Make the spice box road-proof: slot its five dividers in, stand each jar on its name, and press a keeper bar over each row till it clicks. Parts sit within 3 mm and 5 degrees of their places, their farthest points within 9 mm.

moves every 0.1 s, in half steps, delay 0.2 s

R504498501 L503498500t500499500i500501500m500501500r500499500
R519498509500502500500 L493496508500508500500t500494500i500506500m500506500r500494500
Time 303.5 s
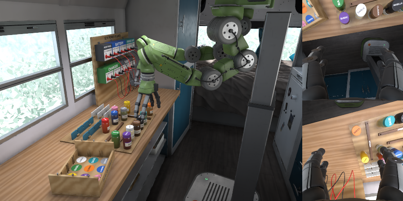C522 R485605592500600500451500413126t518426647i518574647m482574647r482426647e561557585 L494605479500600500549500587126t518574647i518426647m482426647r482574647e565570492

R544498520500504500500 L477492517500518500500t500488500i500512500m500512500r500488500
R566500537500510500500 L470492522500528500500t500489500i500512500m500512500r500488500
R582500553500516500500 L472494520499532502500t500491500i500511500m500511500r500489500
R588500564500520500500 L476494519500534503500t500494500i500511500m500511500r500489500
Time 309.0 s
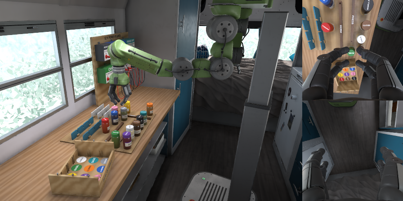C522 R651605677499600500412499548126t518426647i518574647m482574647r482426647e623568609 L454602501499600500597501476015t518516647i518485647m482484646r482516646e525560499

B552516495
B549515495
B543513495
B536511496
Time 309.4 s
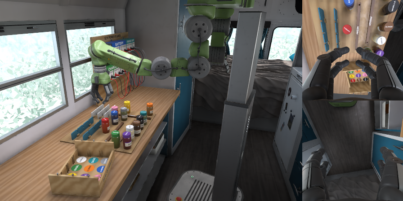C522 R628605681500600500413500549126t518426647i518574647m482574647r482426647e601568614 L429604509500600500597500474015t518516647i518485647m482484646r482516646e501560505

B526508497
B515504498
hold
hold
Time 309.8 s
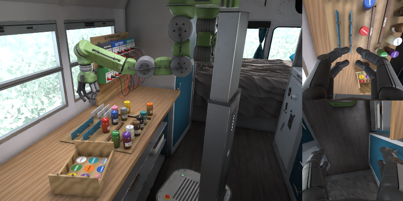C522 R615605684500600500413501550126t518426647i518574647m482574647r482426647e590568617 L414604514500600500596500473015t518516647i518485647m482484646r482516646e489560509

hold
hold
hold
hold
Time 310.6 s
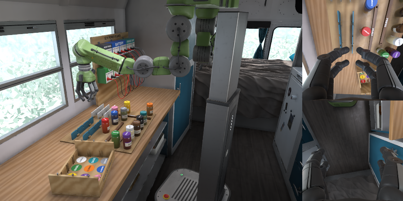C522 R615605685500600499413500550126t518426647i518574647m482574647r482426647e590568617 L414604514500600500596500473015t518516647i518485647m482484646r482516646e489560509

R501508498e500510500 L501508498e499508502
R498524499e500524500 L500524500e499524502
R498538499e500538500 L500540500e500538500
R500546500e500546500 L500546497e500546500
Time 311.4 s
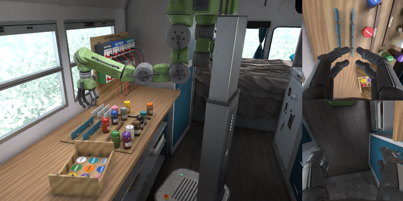C522 R616617685500600500413500550126t518426647i518574647m482574647r482426647e590581617 L414615514500600500596500473015t518516647i518485647m482484646r482516646e489572509

hold
hold
hold
hold
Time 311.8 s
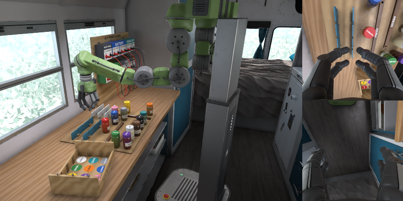C522 R616619684500600500413500550126t518426647i518574647m482574647r482426647e590582617 L414617514500600500596500473015t518516647i518485647m482484646r482516646e489573509

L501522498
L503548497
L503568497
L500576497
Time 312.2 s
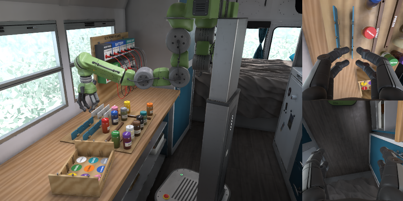C522 R616619685500600500413500550126t518426647i518574647m482574647r482426647e590582617 L415622514500600500596500473015t518516647i518485647m482484646r482516646e489577509

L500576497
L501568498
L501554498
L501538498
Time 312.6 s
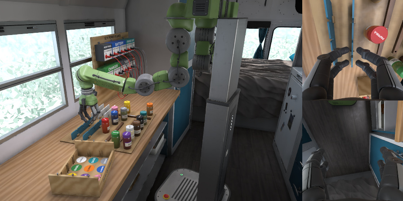C522 R616619684500600500413500550126t518426647i518574647m482574647r482426647e590582617 L414638514500600500596500473015t518516647i518485647m482484646r482516646e490585509

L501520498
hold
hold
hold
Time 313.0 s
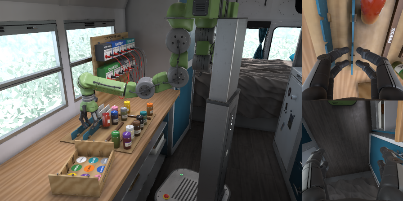C522 R616619684500600500413500550126t518426647i518574647m482574647r482426647e590582617 L414644514500600500596500473015t518516647i518485647m482484646r482516646e491587509

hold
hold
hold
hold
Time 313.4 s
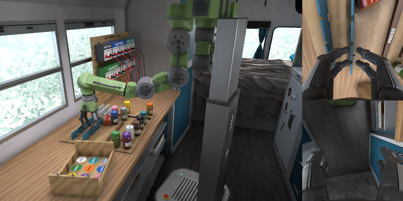C522 R616619684500600500413500550126t518426647i518574647m482574647r482426647e590582617 L414644514500600500596500473015t518516647i518485647m482484646r482516646e491587509

L507496517
L511494530
L511498530
L509502524500498500500
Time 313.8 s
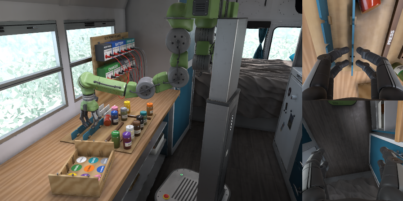C522 R616619684500600500413500550126t518426647i518574647m482574647r482426647e590582617 L415643517500600500596500473015t518516647i518485647m482484646r482516646e492588510

hold
L502500501
hold
hold
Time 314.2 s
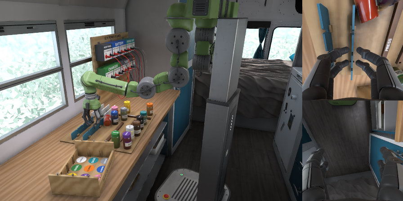C522 R616619684500600500413500550126t518426647i518574647m482574647r482426647e590582617 L416643521500600500596500474015t518516647i518485647m482484646r482516646e492588511

hold
L501512498t500496500i500503500m500502500r500498500
L500526500t500494500i500505500m500505500r500495500
L500530500500502500500t500494500i500505500
L501524498t500494500i500506500m500505500r500495500
Lt500494500i500506500m500505500r500495500
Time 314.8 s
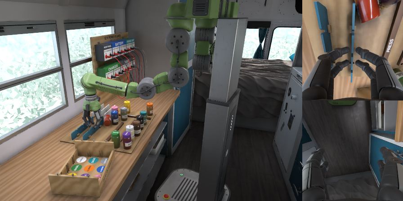C522 R616619685500600500413500550126t518426647i518574647m482574647r482426647e590582617 L416647521500600500596500473008t518512647i518487647m482487647r482513647e492590511

L501502498t500495500i500506500m500505500r500495500
L501500498t500500499i500500499m500502500r500495500
Lt500494497i500507497m500505498r500496498
Lt500487494i500517492m500515493r500486493
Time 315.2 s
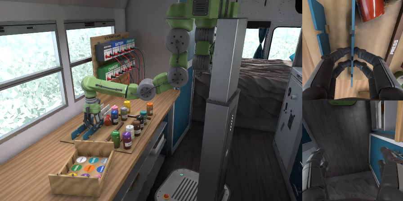C522 R616619685500600500413500550126t518426647i518574647m482574647r482426647e590582617 L416649521500600500596500473001t518508648i518490648m482490647r482509647e492590511

L501496498t500481491i500526486m500524487r500478487
L501476498t500480490i500529484m500526485r500475486
L500452494r500476486
L501430480500498500500
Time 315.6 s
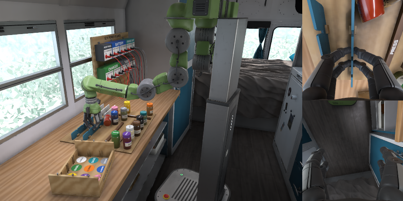C522 R616619685500600500413500550126t518426647i518574647m482574647r482426647e590582617 L416649521500600500596500473000t518506647i518491647m482492646r482507646e493590511

L503416463i500528485
L506422439500496500500
L507438419500492500500
L508454406500492497500
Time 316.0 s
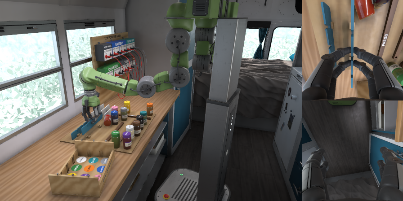C522 R616619685500600500413500550126t518426647i518574647m482574647r482426647e590582617 L416633515499600500596501474000t518506647i518491647m482492646r482507646e493584508

L507468397500494497500
L507480395498494499500
L509486396500492500500
L509490396500492500500
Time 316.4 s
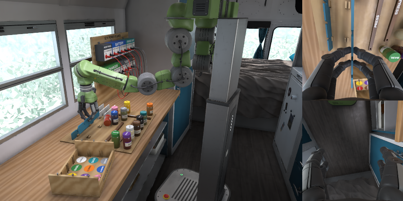C522 R616619684500600500413500550126t518426647i518574647m482574647r482426647e590582617 L418625495500600501598500479000t518506647i518491647m482492646r482507646e492580501

L510496394498492499500
L508500393497492500500
L508500393499494502500
L510502394499494502500
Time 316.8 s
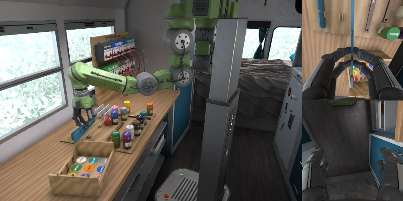C522 R616619684500600500413500550126t518426647i518574647m482574647r482426647e590582617 L420623472500600501599500485000t518506647i518491647m482492646r482507646e490578493

L510504394497492500500
L509506399498492499500
L508506409500494500500
L507510429
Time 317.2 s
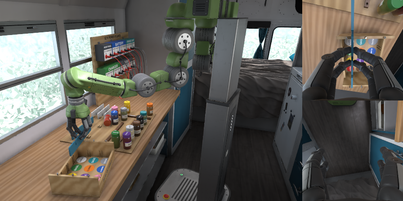C522 R616619684500600500413500550126t518426647i518574647m482574647r482426647e590582617 L421624449500600501600500490000t518506647i518491647m482492646r482507646e487576483

L505514451
L503508476
L502500494
hold
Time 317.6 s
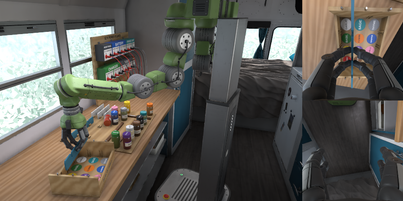C522 R616619684500600500413500550126t518426647i518574647m482574647r482426647e590582617 L422627435500600501600500492000t518506647i518491647m482492646r482507646e485575477

hold
hold
hold
hold
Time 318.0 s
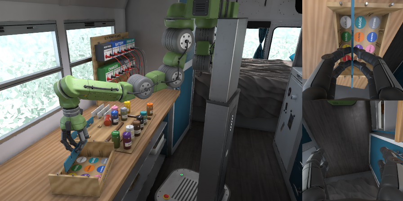C522 R616619684500600500413500550126t518426647i518574647m482574647r482426647e590582617 L422627435500600501600500492000t518506647i518491647m482492646r482507646e485576477

L502500501
hold
L502498501
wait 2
L503504500
L503510500499502502500
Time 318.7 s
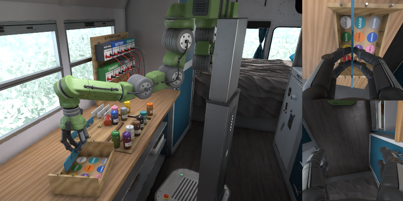C522 R616619684500600500413500550126t518426647i518574647m482574647r482426647e590582617 L422627435500600500600500492000t518506647i518491647m482492646r482507646e485576477

L503514500
L501518498
L501532498
L502542501
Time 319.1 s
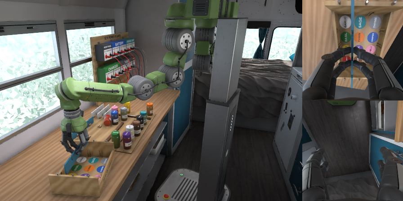C522 R616619684500600500413500550126t518426647i518574647m482574647r482426647e590582617 L423630435500600500600500491000t518506647i518491647m482492646r482507646e486578478

L502546501i500529483r500477487
L500540500
L501536498
L503532500
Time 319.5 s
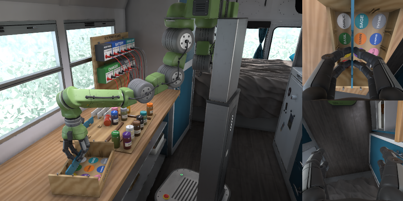C522 R616619684500600500413500550126t518426647i518574647m482574647r482426647e590582617 L422640435500600500600500491000t518506647i518491647m482492646r482507646e486582478

L503532500
L502530501
L500524500
L501518498
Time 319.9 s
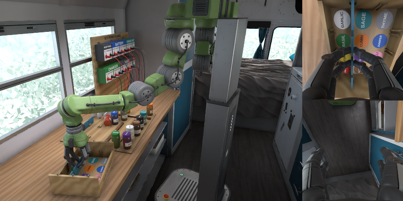C522 R616619684500600500413500550126t518426647i518574647m482574647r482426647e590582617 L423647435500600500600500491000t518506647i518492647m482492646r482507646e486584478

L503510500
Le498482499
Le497478500
hold
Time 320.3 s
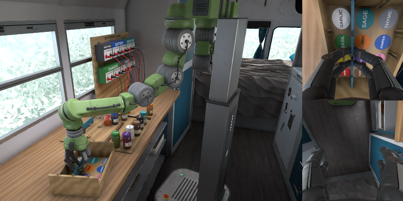C522 R616619684500600500413500550126t518426647i518574647m482574647r482426647e590582617 L422649435499600500600501491000t518506647i518492647m482492646r482507646e486584478

Lt500486493i500522489m500519491r500482492
Lt500495498i500508497m500507498r500494498
Lt500501500i500499500m500499500r500501500
Lt500501500i500499500e498488499
Lt500502499i500499499m500498499r500501499e497488500
Lt500502499i500498499m500498499r500502499
Lt500507500i500495500m500494500r500506500
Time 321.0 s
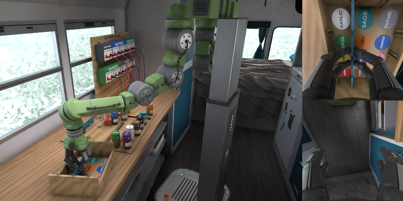C522 R616619684500600500413500550126t518426647i518574647m482574647r482426647e590582617 L423649435500600500600500491003t518508647i518489647m482490647r482509646e486584478

Lt500507500i500493500m500493500r500509500
Li500496500m500495501r500506501
Lm500499501r500502501
L502494501
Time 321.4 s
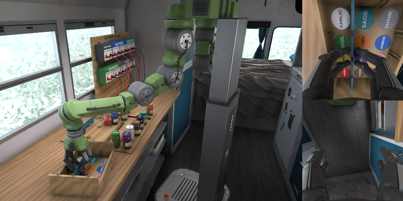C522 R616619684500600500413500550126t518426647i518574647m482574647r482426647e590582617 L423650435500600500600500491015t518515647i518484647m482484646r482515646e486584478

L500466506m500501500
L498438514
L490428542500502500500
L483432571501504498500
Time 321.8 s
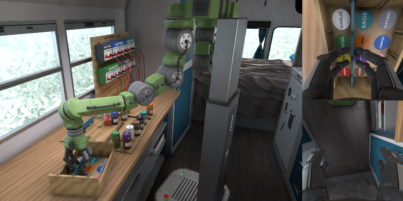C522 R616619684500600500413500550126t518426647i518574647m482574647r482426647e590582617 L422645436499600500600501491016t518516647i518484647m482484647r482516647e487582479

L479446591501506498500
L476464601501506498500
L474478605501506498500
L473486607501506498500
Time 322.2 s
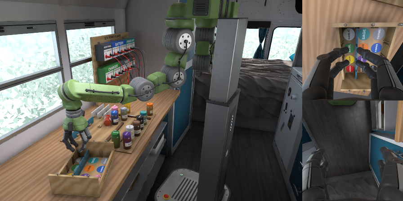C522 R616619684500600500413500550126t518426647i518574647m482574647r482426647e590582617 L418632452499600500599500488016t518516647i518484647m482484647r482516647e487580487

L473490607500506500500
L474496605500506500500
L476500607503506500500
L473500607503506500500
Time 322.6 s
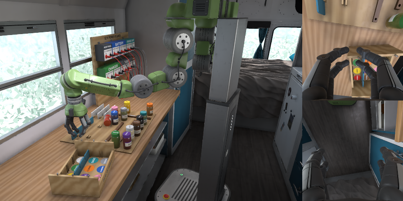C522 R616619684500600500413500550126t518426647i518574647m482574647r482426647e590582617 L412629475500600499599500483016t518516647i518484647m482484647r482516647e485581496

L473504604502508501500
L474508605502508501500
L474514605502506501500
L474520602502506501500
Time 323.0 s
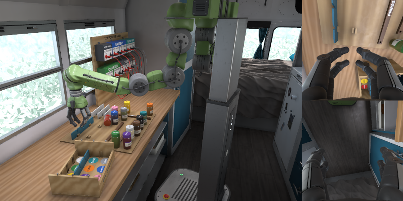C522 R616619684500600500413500550126t518426647i518574647m482574647r482426647e590582617 L406630498500600499598500478016t518516647i518484647m482484647r482516647e481581505

L477532594502506501500
L480544581502504501500
L488550550
L496546523502502501500
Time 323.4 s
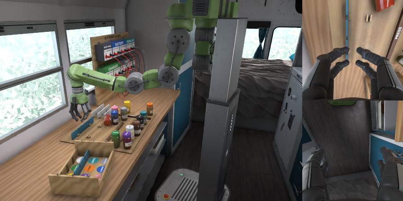C522 R616619685500600500413500550126t518426647i518574647m482574647r482426647e590582617 L400636520500600499597499474016t518516647i518484647m482484647r482516647e476582513

L499526504
L501508498
hold
hold
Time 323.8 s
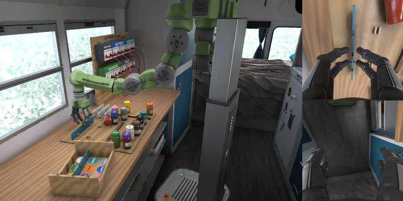C522 R616619684500600500413500550126t518426647i518574647m482574647r482426647e590582617 L399644526500600499596500473016t518516647i518484647m482484647r482516647e475584514

hold
hold
L500498497
L501498496
hold
